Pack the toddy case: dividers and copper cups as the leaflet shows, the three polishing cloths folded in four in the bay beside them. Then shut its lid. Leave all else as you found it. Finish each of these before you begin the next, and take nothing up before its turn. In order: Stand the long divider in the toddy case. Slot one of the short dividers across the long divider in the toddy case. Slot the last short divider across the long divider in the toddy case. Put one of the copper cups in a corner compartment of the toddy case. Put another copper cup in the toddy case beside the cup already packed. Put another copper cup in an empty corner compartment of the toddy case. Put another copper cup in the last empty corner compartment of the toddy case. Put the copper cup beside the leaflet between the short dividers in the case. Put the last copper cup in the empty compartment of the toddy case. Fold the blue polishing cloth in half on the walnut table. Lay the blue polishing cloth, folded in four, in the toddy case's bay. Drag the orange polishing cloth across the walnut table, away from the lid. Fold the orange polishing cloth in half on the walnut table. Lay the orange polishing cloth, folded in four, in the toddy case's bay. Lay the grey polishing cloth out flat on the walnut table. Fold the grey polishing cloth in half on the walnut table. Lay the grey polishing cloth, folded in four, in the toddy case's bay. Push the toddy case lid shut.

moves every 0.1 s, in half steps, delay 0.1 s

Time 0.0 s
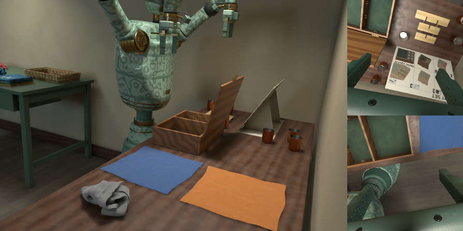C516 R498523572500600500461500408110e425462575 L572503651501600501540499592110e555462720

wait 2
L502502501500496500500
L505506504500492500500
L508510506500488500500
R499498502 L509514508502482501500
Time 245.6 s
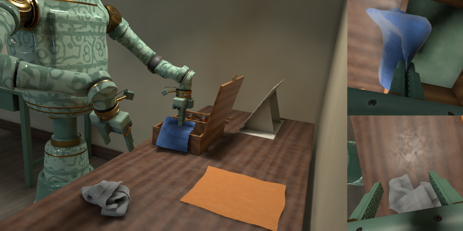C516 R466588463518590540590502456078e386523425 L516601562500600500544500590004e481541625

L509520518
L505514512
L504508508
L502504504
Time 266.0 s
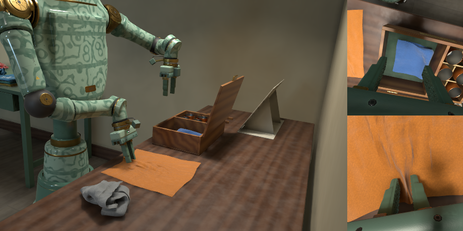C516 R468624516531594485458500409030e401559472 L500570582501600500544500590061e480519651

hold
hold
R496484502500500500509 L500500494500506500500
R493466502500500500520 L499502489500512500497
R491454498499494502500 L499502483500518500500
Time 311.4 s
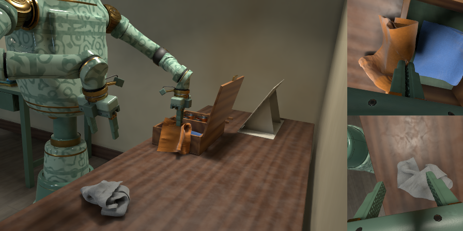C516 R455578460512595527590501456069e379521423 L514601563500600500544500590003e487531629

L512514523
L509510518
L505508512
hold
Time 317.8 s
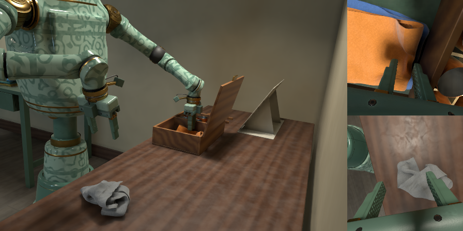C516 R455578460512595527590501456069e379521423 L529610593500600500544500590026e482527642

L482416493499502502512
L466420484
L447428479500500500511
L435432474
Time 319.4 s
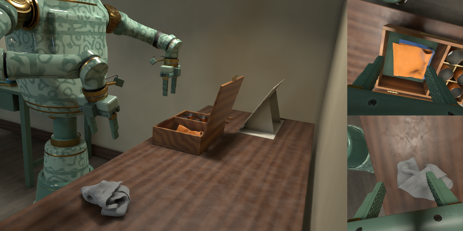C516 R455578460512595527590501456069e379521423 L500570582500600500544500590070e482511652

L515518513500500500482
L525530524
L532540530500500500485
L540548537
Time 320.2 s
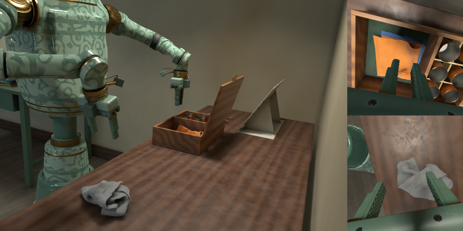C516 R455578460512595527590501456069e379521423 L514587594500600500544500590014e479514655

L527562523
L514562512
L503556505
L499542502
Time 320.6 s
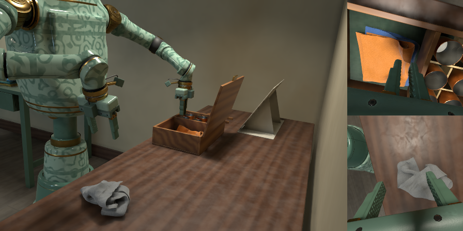C516 R455578460512595527590501456069e379521423 L517600597499600500544501590014e478520653

L499528502
L500514500
hold
hold
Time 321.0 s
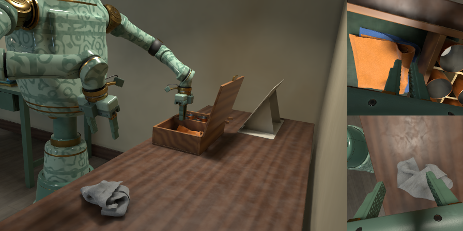C516 R455578460512595527590501456069e379521423 L517604598500600500544500590014e478521652

hold
L495506496
L492512494
L491522492
L491528495
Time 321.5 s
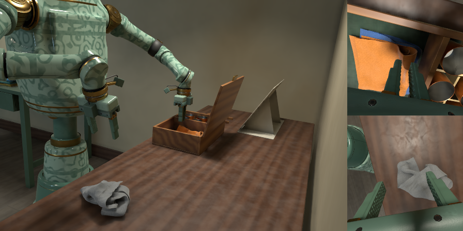C516 R455578460512595527590501456069e379521423 L516606596500600500544500590014e478523651

L493532499
L499532504
L504532508
L504532511
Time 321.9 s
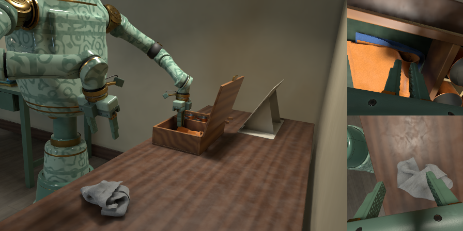C516 R455578460512595527590501456069e379521423 L516613597499600500544501590014e477526649

L504526508501500498500
L502516504
L500508503
L499502502
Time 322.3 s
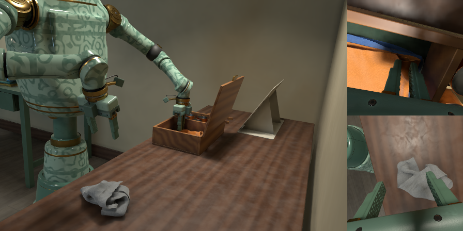C516 R455578460512595527590501456069e379521423 L516617598500600500544500590014e477528648

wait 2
L500500500
L500504500
L502508501
L500512503
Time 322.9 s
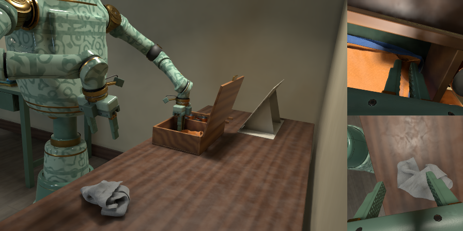C516 R455578460512595527590501456069e379521423 L516618598500600500544500590014e477528648

L500512503
L499512502
L500510500
L500512500
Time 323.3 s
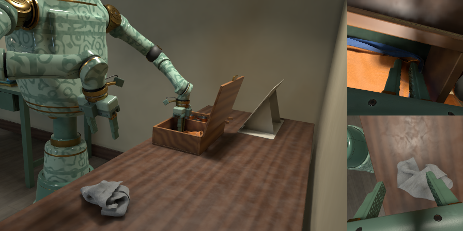C516 R455578460512595527590501456069e379521423 L516620599500600500544500590014e477530647

L500512503
hold
L500500500
hold
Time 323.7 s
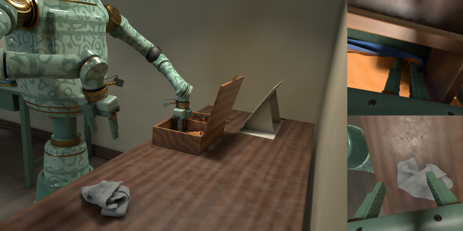C516 R455578460512595527590501456069e379521423 L516622599500600500544500590014e476530647

hold
L499500502
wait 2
L500498500
L499486502
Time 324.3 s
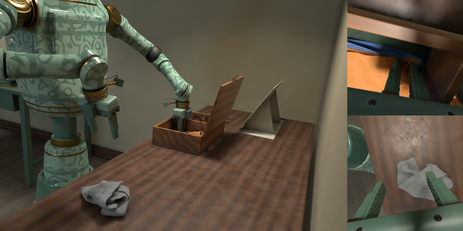C516 R455578460512595527590501456069e379521423 L516621599500600500544500590014e476530647

L499472502
L500454500
L498438499500500500503
L495426493
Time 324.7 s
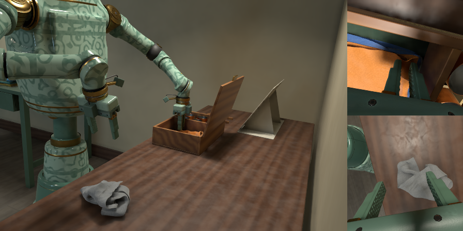C516 R455578460512595527590501456069e379521423 L516613599500600500544500590017e477526650

L489424488500500500513
L480426478
L470432467499500502513
L466436460
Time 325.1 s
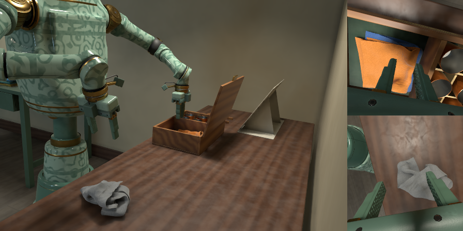C516 R455578460512595527590501456069e379521423 L513598594501600500544500590043e478519654

L464436459499498502513
L463436458
L464438459502500501510
L467446462
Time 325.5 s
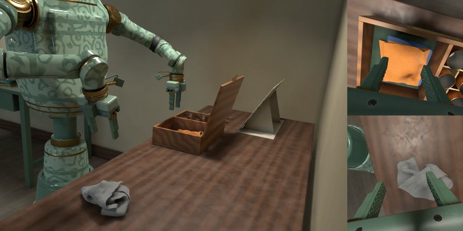C516 R455578460512595527590501456069e379521423 L505584586501600500543500590066e480516653

L473454467500500500504
L480464478499500502500
L486476486
L492488494
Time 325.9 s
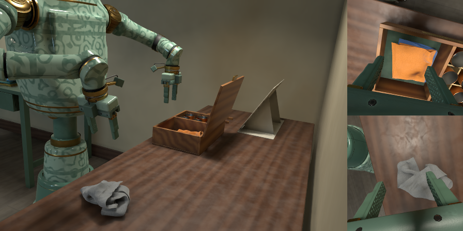C516 R455578460512595527590501456069e379521423 L501577581500600500544500590070e482515651

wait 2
L500500500
hold
B501494500
B503483500
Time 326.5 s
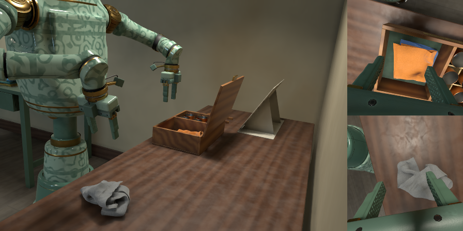C516 R455578460512596527590501456069e379521423 L501576580500600499544501590070e482515650

B506471500
B508460500
B509451500
B510445500
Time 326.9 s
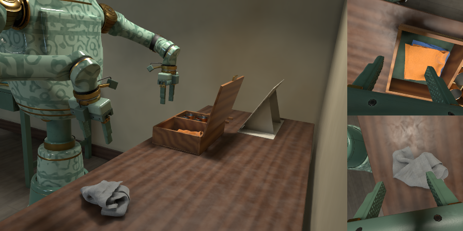C516 R451578445512596527590501456069e375521408 L496576565500600499544501590070e478515635

B511442500
B512442501
B511444501
B510449500
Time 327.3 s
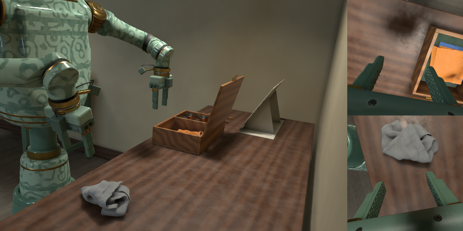C516 R445578421512595527590501456069e368521384 L490576541500600500543500590070e471515611

B508457500
B506467500
B504479500
B502491500
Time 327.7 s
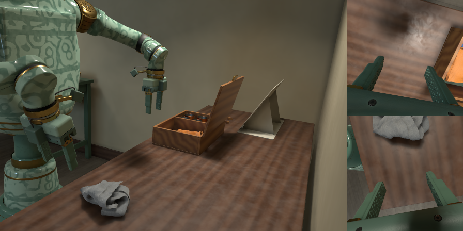C516 R440578406512595527590501456069e364521370 L486576526500600500543500590070e467515597

hold
hold
hold
hold
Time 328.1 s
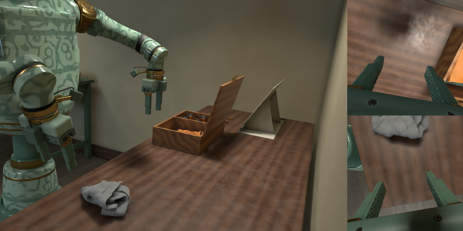C516 R441578407512596527590501456069e364521370 L486576527500600499543501590070e467515597

hold
hold
hold
hold
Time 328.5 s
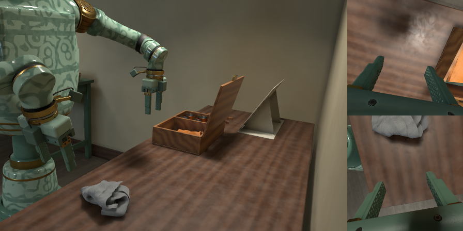C516 R440578407512595527590501456069e364521370 L486576527500600499543500590070e467515597

hold
R500500503 L498502496498506499500
R504502508497500500503 L496504492498512499500
R505504512496500502500 L496508486496520499500
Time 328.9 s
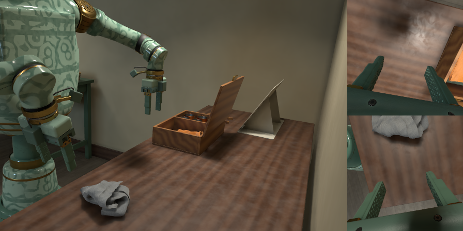C516 R441578407512596526590501456071e365521370 L485577526500600499547501588070e467516597

R508506515495500503500 L497510482494526498500
R510508516495500503500 L497512479494530498500
R510508519493500502503 L494512476493532496500
R510508519493500502500 L494514474493534496500
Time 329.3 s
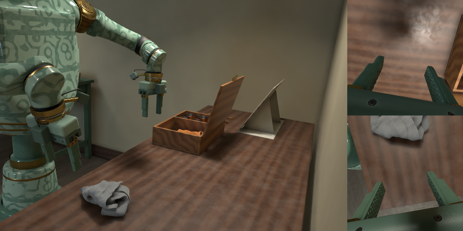C516 R443580411510597523590501456075e369523371 L485579522501600494564504577070e467518595

R510506522493498502500 L494514476494536495500
R512506520495498503500 L494514476493536496500
R510508519495500503503 L495512475493534496500
R510508519495500503500 L494514474493534496500
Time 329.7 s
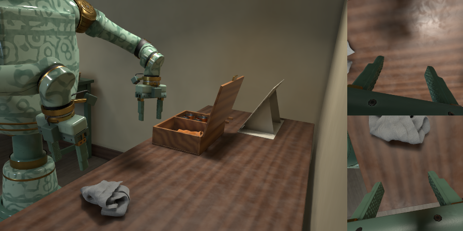C516 R445582415508598519590501457078e375525373 L483582516501599489582506558070e467522593

R510508519493500502500 L492514475493534496500
R512508520493500502500 L492512475493536496500
R512508520493500502504 L494512476494536495500
R512506520493500502500 L492514475493534496500
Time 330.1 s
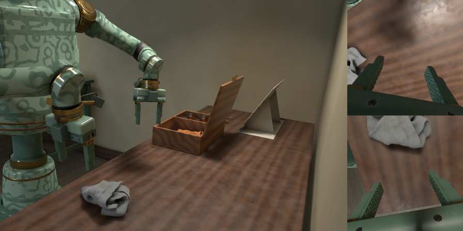C516 R448583419506599514590500457082e381526376 L482585511500599484594506534070e467525591

R512508520493500502500 L492514475494534498500
R510508519495500503500 L494512476493534496500
R510508519495500503503 L492512475493534496500
R510506522493500502500 L492514475493534496500
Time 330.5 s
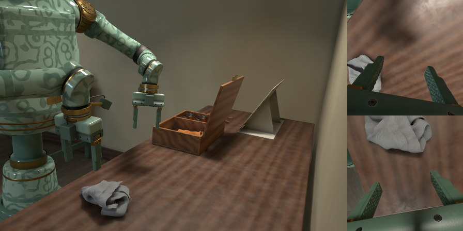C516 R450585423504599510590501457085e386527379 L481588506497598479599505510070e467528588

R510506519493500502500 L492514475493536496500
R510508519495500503500 L492514475493534496500
R512508520495498503503 L492512475493534496500
R512506520493498502500 L492512475493534496500
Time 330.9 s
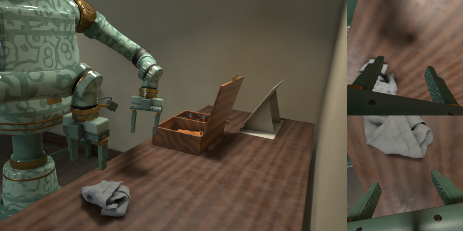C516 R452587427502600505590501457088e392528382 L479591501493597475599503484070e467531584

R510506519493500502500 L493512478493534496500
R510506516494500500500 L493512481495530496500
R508506515496500502500 L494510482495526496500
R505504512 L496506486496520499500
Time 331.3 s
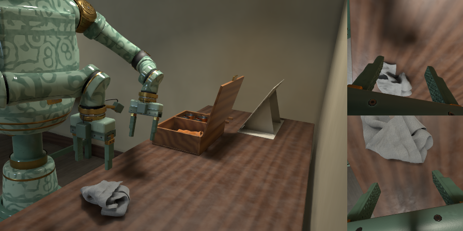C516 R455588431501600501590500457088e397529386 L478594496490596473593500463070e467534581

R504502508497500500500 L496504492497512500500
L498500496498506499500
hold
hold
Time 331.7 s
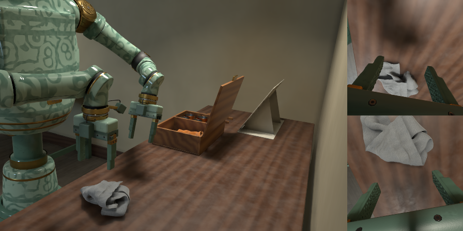C516 R455589432500600500590500457088e398529387 L477594495488596473590499457070e467534580

hold
R500500506497504497500 L502500504500502500500
R504502511494508495494 L506498508501504498495
R506506518489514491500 L512498513503508497500
R506508524486518488490 L516496519501512496496
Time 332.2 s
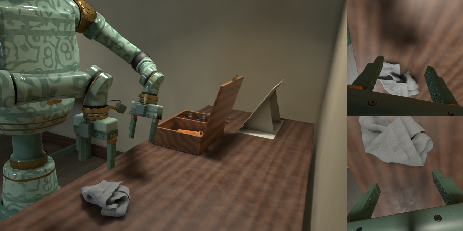C516 R456589433503600497589496454082e399529388 L478594496488596474589499455065e468533581

R507508529483520486500 L517496523501514496500
R508508531480522483494 L520496525501514496496
R510508532479524482500 L522496524502514494500
R508508533481524482494 L522496524504514495496
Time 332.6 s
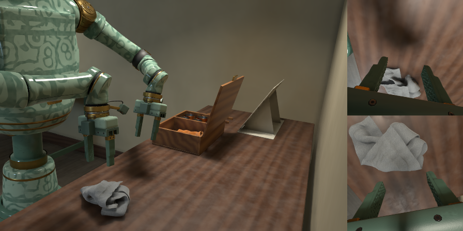C516 R457591440512598483579480442070e404531394 L482594501489596475584496447058e468531583

R507510532480524483500 L520496525504514495500
R508510531480524483493 L520496525502514494496
R508508531480524483500e524518555 L522496524502514494500
R507506532481524482494 L522496524502516494497
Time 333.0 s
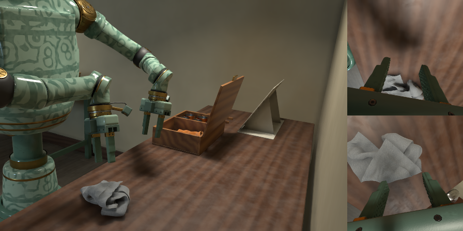C516 R459593446519592467565463433057e410534404 L487593506490597479578494438050e468529585

R507508532481524482500 L520496522501516496500
R507508532480524483494 L519496524503514497496
R507506532480524483500 L520496525504514495500
R506504534481524482494 L520496525502514494496
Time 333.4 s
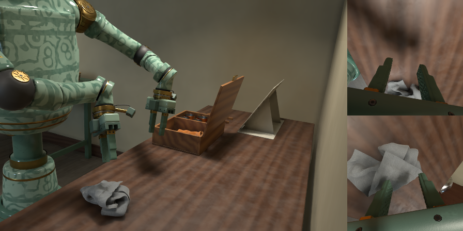C516 R461594452522585453549448430045e414536414 L491592510490598481572494431043e468527586

R504506532481524482500 L522496524502514494500
R504508532481524482496 L520496522502514494497
R505522528483520486500 L522496524502516494500
R503538521488514490500 L522496524502516494497
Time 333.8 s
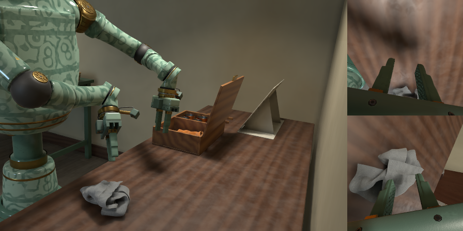C516 R462596460522574436527432431035e417539433 L496592515492598484563492422036e468525589

R500552513495508493500 L519496521503512497500
R499558504 L514496517503510497500
R499550502500500500500 L511496512503508497500
R500536500500500500500 L506498508501506498500
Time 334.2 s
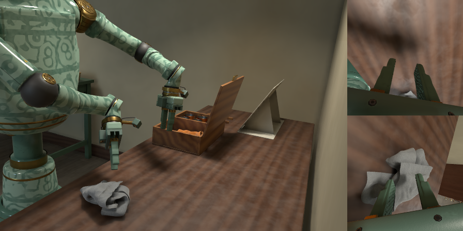C516 R462607462521570432521429433035e415542442 L500591520493599486555492417033e468524589

R499518502
L500500503
hold
R500500500
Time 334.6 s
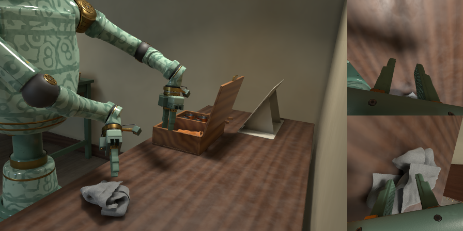C516 R462610462521570432521429433035e415542443 L500591521493599486554492416033e468524590

hold
hold
R503502497
R507506495
